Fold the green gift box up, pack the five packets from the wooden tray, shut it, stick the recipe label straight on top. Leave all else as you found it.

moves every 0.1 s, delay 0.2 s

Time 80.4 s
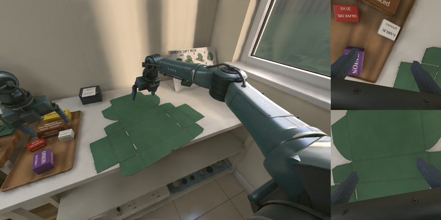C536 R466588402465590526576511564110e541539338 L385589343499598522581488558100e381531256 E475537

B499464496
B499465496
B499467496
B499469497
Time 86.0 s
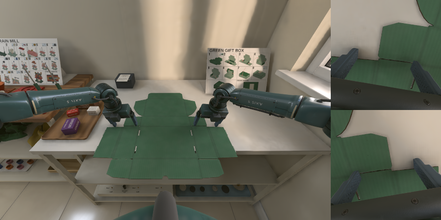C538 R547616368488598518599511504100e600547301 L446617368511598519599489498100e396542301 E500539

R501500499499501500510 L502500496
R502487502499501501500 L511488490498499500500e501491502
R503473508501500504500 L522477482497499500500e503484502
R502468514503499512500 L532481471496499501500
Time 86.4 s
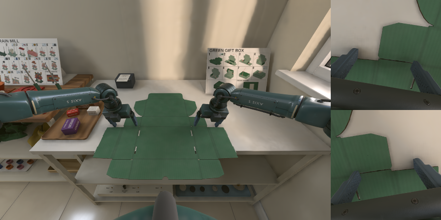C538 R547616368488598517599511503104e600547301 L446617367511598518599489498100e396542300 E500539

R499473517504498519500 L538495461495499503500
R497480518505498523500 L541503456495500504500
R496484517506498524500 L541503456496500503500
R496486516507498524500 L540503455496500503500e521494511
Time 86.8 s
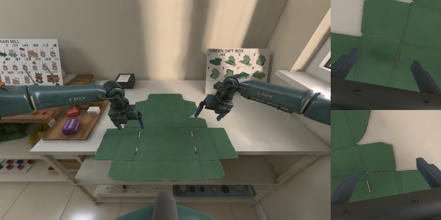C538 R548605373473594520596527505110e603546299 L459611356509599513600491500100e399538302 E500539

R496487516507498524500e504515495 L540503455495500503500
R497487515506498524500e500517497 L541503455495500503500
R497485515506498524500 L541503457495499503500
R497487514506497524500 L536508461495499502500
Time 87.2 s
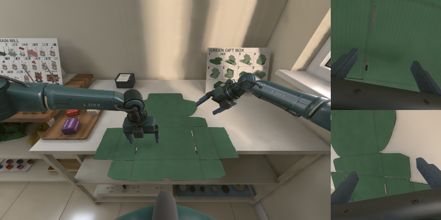C538 R546598380441577526581558512110e606551296 L477612337504600507600496500100e408535307 E500539

R498486515507498524500 L530513469496500502500
R497486515506498523500 L517520483
R498486513506498522500 L506524496
R498491508504498514500 L501517502
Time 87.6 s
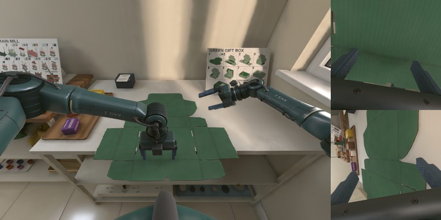C538 R545592386418549529555581520110e602560296 L492615321500600501600500501100e422537312 E500539

R496498504 L499509502
R481505507
R465512512 L499500501
R455515515
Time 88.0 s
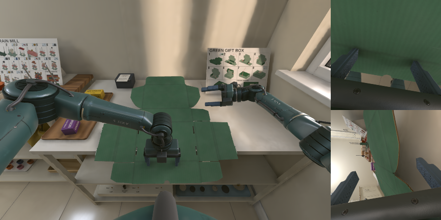C538 R543588390409529529537589526110e594565300 L494622319500600500600500501100e424541313 E500539

R458514514
R474508508
R491503503
hold
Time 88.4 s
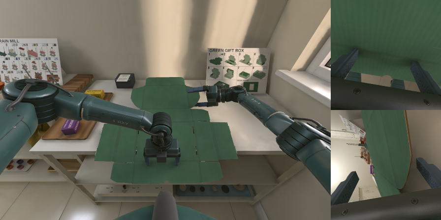C538 R526594396409529529537589526110e582566306 L494622319500600500600500501100e424541313 E500539

hold
L503482515506500500500
L507466530514500500500
L514471546526500500500
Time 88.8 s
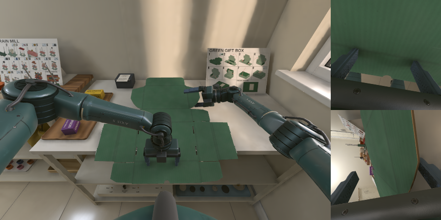C538 R525594396409529529537589526110e582566306 L494622319500600500600500501100e424541313 E500539

L519489556535500500500
L522497561539500500500
L522498561540500500500
L521500557539500500500e537511502
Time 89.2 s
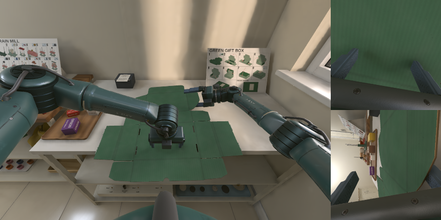C538 R525594396409529529537589526110e582566306 L499612337500594534600500501100e430533314 E500539

L519504548534500499500
L512514529521500499500
L504523511508500500500
L500519501
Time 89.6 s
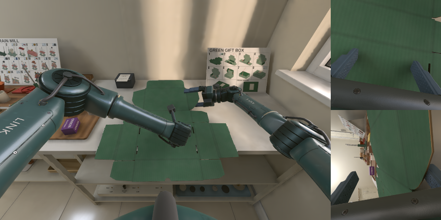C538 R526594396409529529537589526110e582566306 L508612363499560580600500501100e446540314 E500539

L500511499
hold
hold
R488505494510500504493
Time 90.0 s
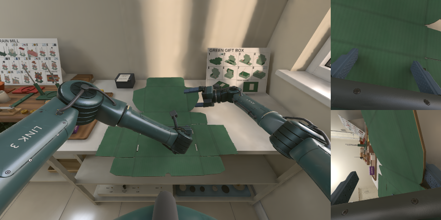C538 R525594396409529529537589526110e582566306 L509616365499556583600500501100e448543315 E500539

R479508485519498507480
R484502477524491503500
R496490475526485498476
R502487477525484497500
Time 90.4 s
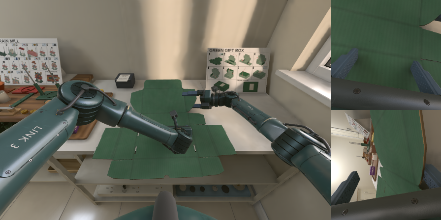C538 R521595392407518531531585542097e585574301 L509616365499556583600500501100e448543314 E500539

R503490479522487498481
R502493482520491499500
R501494483520493500482
R501496484520494501500
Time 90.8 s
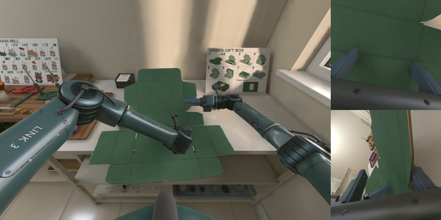C538 R522591384403514519524566571070e587575300 L509616365499556583600500501100e448543314 E500539

R501497485520494502483
R501498485520494502500
R501498485520493502483
R501498485520493501500
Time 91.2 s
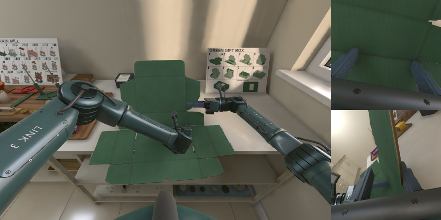C538 R523588377401507514516541590043e591578296 L509616365499556583600500501100e448543315 E500539

R500499485520493501482
R500499486519493502500
R500500487518494502482
R500501489516494501500
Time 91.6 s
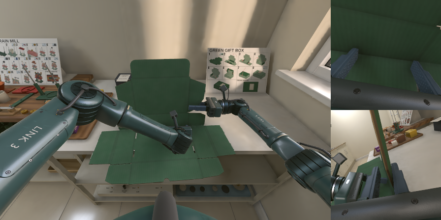C538 R524587371400502507507513599018e592581294 L509616365499556583600500501100e448543314 E500539

R500502491513494500500
R500502496507496500500
R499502499502499499500
hold
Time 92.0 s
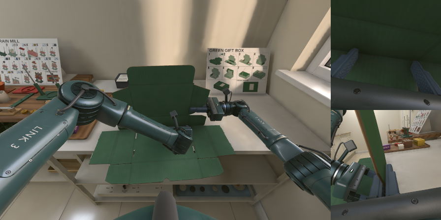C538 R524587366400499499499488599003e591582293 L509616364499556583600500501100e448543315 E500539

hold
hold
R499501501500500499511
hold
hold
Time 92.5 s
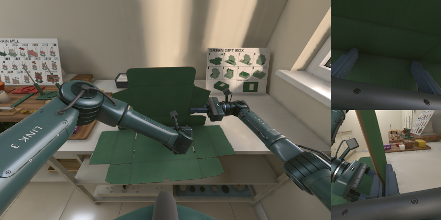C538 R524587366400499498498486599003e591582293 L509616364499556583600500502100e448543315 E500539

hold
R497502500
R492502500
R487501499
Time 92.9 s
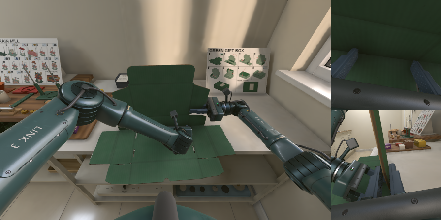C538 R524587366400500498498486599014e591582293 L509616364499556583600500501100e448543315 E500539

R484501499
R487501499
hold
hold
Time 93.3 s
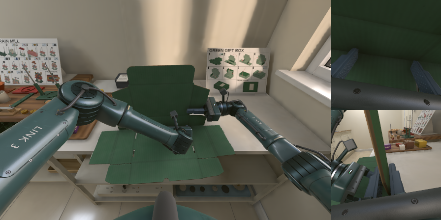C538 R520587366400500498498486599014e590583293 L509616364499556583600500501100e448543315 E500539

R498502500499499500486
hold
R498502500500500500500
hold
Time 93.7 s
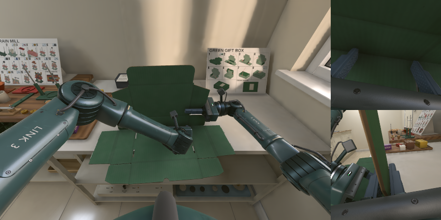C538 R519587365400500498498486599008e589583294 L509616364499556583600500501100e448543315 E500539

R499502501
hold
hold
L498505499
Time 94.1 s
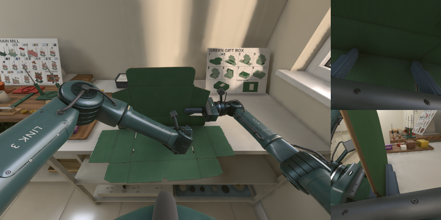C538 R518587365400500497497486599003e589583294 L509616364499556583600500501100e448543315 E500539

L498502499
R501502501500502500500 L501502499498501499500
R504502501500503500500 L504502500499502499500
R508502500500504500500 L507502500499503500500
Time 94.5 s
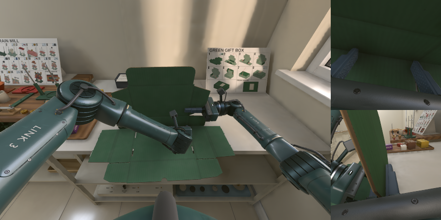C538 R518587365400500497497486599003e589583293 L509616364499557582600500501100e447543314 E500539

R511502500500504500500 L509502500499503500500
R511502500500503500500 L508502499499503500500
R508502499501502500500 L506502499499503500500
R505505494505501499500e508500493 L503502500
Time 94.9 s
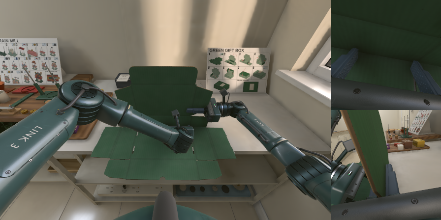C538 R521587365400500502502486599003e592584291 L512616364502557582600500497100e448543314 E500539

R502509488509499498500
R501512485511498497500
R500515486510497497500 L499500497500500499460
R501514491506498497500e502503497 L495490481499500499460e494488501
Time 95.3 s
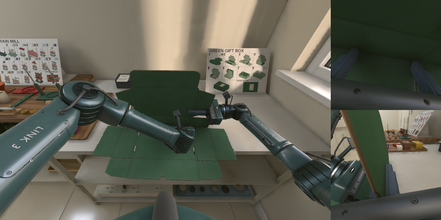C538 R522587362400501503502477597003e595584288 L513616364504557582600500495100e449543314 E500539

Re501502498 L488481466498502500460e485479501
R501513499499499497500 L472482467495505501460e465475501
L456489477492508501460e448475497
L447494486491509500460e437474492
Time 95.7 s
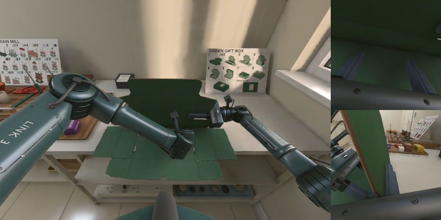C538 R522588359400501501501468595003e596586286 L510611354506559581600500492074e446539315 E500539

L445496488490510500460e434476485
L444496489490511501460e429483477
L445498489489511501460e422497467
L445497492490513501466e420506456
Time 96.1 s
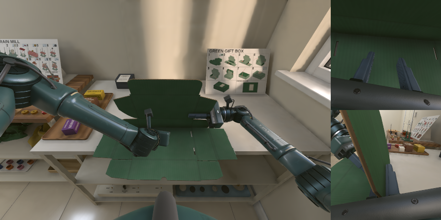C538 R522589359400501501500468595003e596586286 L485608346518570569597498477034e413527309 E500539

L446497496491516500500e428508448
L449499501493519499500e445499449
L454500506495520499500e467484460
R500513500500500497500 L464500507497518499500e487473476
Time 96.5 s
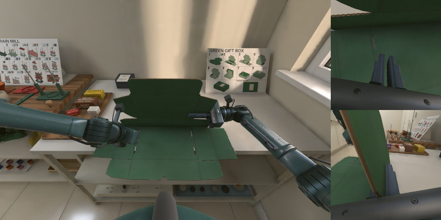C538 R522588359400501501500468595003e597586286 L465606343530578556591494459002e389528294 E500539

R500514497503500497500 L474499507498514499500e498475488
R500515495504500497500 L480500507499510499500e498488492
R501515495505500497500 L482501507499509499500e493502491
R501515495505500497500 L483501506499510499500
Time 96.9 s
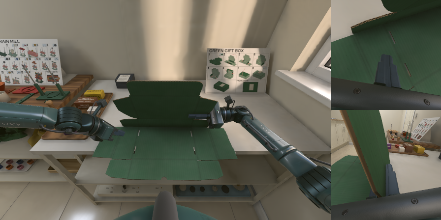C538 R522588357400501501500463593003e597587285 L449606346544578543578490438000e380520281 E500539

R501515496505500497500 L484500506499511499500
R501517494506500497500 L477501507498514499500
R501519492509500497500 L469501509497518498500e487536487
R501520491510500497500 L467500509498519498500e492531492
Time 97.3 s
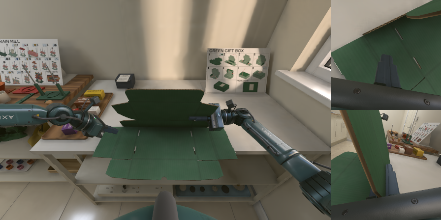C538 R522590354400501501500453588003e598588282 L441606348552578534567488427000e374529275 E500539

R501521490510500498500 L478500505499513498500
R501520491509501498500
R501515493506502498500
R501511496502502498500 L501501501
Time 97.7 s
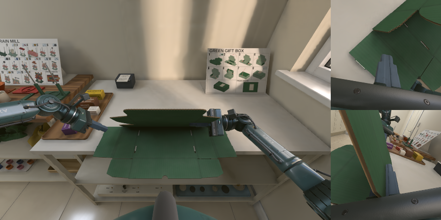C538 R522594349400501500500441580003e599590278 L431606350559577523552484416000e372537273 E500539

hold
R501506500497501498500
R501505500
R501504500496501498500
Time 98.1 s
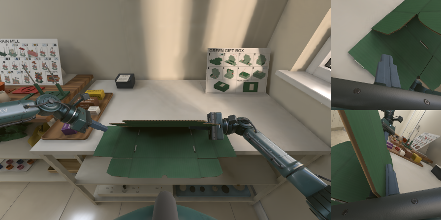C538 R522595348400500501501436577003e599592275 L431606350559578523552485416000e372537273 E500539

R501498506490501498500
R501493513483500498500
R501491518480500498500
R501493520479501498500
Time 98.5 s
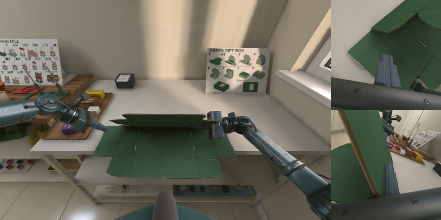C538 R522594349400501501501443582003e600591276 L431606350559578523553485416000e372537273 E500539

R501495521479501498500
R501497522479501497500
R501499523479500497500
R501501525478500497500
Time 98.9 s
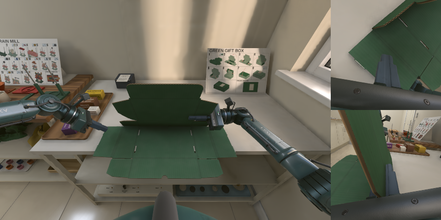C538 R522589357400501500500469595003e597587284 L431606350559578523553485416000e372537273 E500539

R500503525477501497500
R500505522479501497500
R500506513486501497500
hold
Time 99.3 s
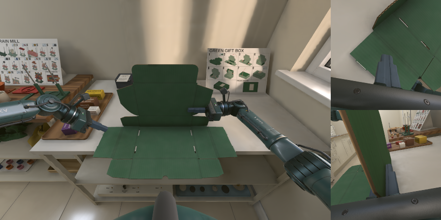C538 R522587368400501499499502600003e590580295 L431606350559578523553485416000e372537273 E500539

hold
hold
L505501522502509497500
L511501543504519493500
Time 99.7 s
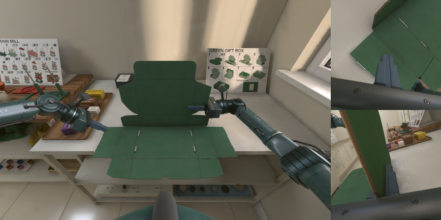C538 R522587369400501499499506600003e589580296 L431606350559578523552485416000e372537273 E500539

L514501545507522490500
L512500535509520489500
L510500530510519489500
L516504525510518490500
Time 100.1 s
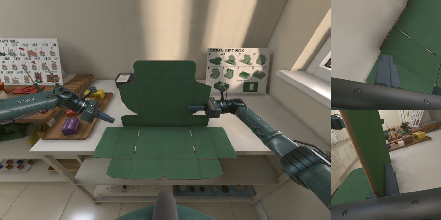C538 R522587369400501500500507600003e589580295 L435606365571570512528487405000e381543287 E500539

L525511519510515491500
L525512504508510496500
L517509486505504501500
L509504475504500506500
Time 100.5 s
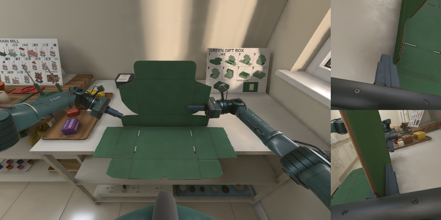C538 R522587369400501500500507600003e589580295 L445609373581558501501500400000e400555301 E500539

L507501471506499513500e464474475
R500506500 L511501469508499518500
L517501469510498521500
L521500473512496524500
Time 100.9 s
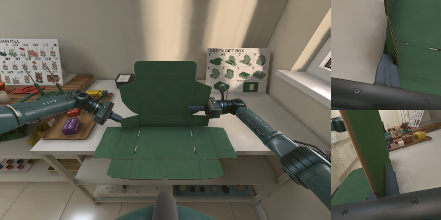C538 R522587369400501499500506600003e589580296 L448610364573568506501507400000e389550294 E500539

L527499479512496525500
L531499486511495523500
L531500493511494522500e540457525
L532501502513493521500e545478528
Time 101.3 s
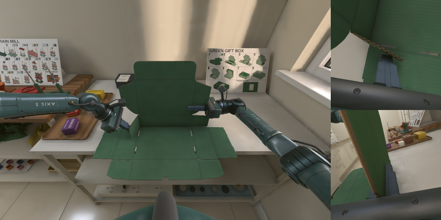C538 R522587369400501499499507600003e589580296 L460610353541588524501526404000e389528294 E500539

L534501512516492518500e542502528
L534500523521494511500e534518524
L529500527522496505500
L516500519514498501500
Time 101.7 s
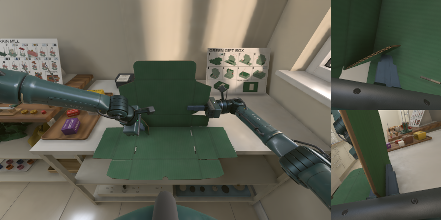C538 R522587369400501499499507600003e589580296 L474610357515587548500548412000e406525305 E500539

L506500508
hold
L496500497498500499500
L482500484487502498500
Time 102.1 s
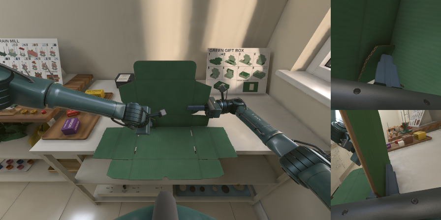C538 R522587369400501499499507600003e589580296 L478610362513580558501559419000e410528307 E500539

L468500474477503494500
L463499478477506487500
L464500488482508481500
L465500500486507477500e452539467
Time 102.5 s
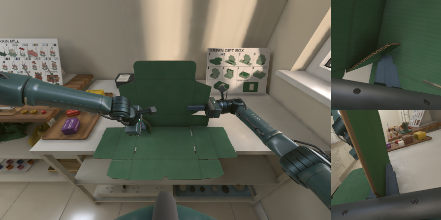C538 R522587369400501499499506600003e589580296 L470609355520590539502540408000e403525303 E500539

L466500508487506476500e462552471
L472501508490506480500e479540480
L487500504
hold
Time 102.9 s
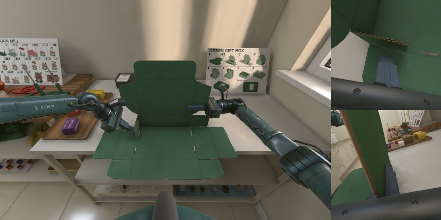C538 R522587369400501499499507600003e589580296 L455609355552584518502520402000e384538290 E500539

L501500500500500500500
hold
hold
L499492481497492501500
L499486464494483501500
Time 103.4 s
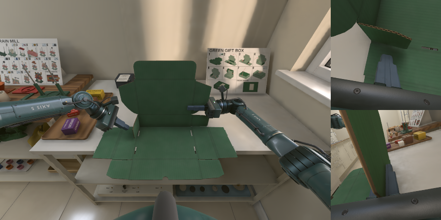C538 R522587369400501499499507600003e589580296 L453609355557581515501518402000e382542288 E500539

L504488465492476501500e486475480
L511495475489472501500e498477495
L515499481488470502500
L515500481488469502500e507491508
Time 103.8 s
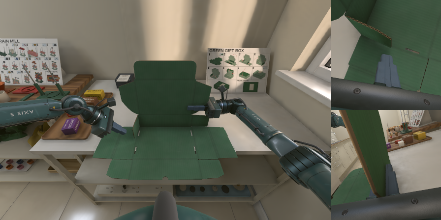C538 R522586369400501499500506600003e589580296 L454604343551583522527509404000e377533281 E500539

L516500480488468501500e504504507
L516500479487466501500e506513510
L518500477487463502500
L522500474487461502500
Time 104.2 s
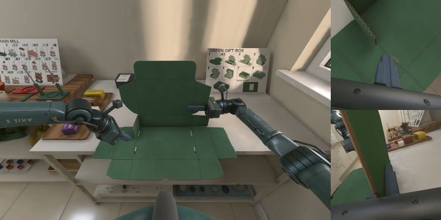C538 R522587369400501499499507600003e589580296 L460605336539588527562497421000e379532283 E500539

L527500471487461502500
L534503468488464502500
L542505466491469503500
L548509468496479504500e564503540
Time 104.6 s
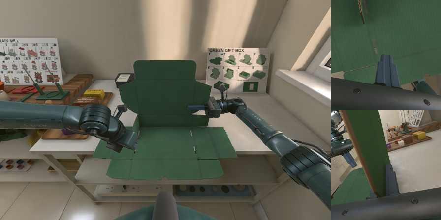C538 R522587369400501499499507600003e589580296 L470604325522594527593488466000e387533293 E500539

Re501497501 L552510471500489504500e573504535
L554511473502495504500e576507527
L555511473503498504500e579510518
L554513473504499505500
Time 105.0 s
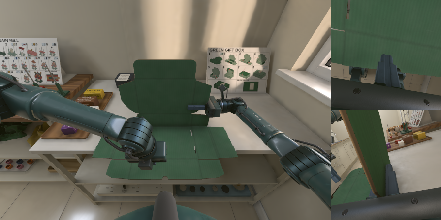C538 R522587369400501499499507600003e589579296 L492608310507596526600493499000e422536312 E500539

L551511475504499504500
L532506484502500502500
L512502494
hold
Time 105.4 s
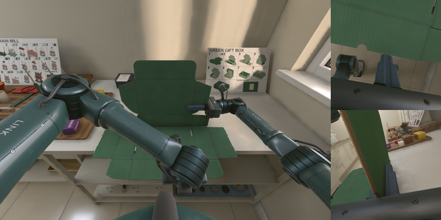C538 R522587369400501499500507600003e589580296 L512612301500595530600499501000e447540315 E500539

hold
L499500500500500500500
hold
L500506500504500500500
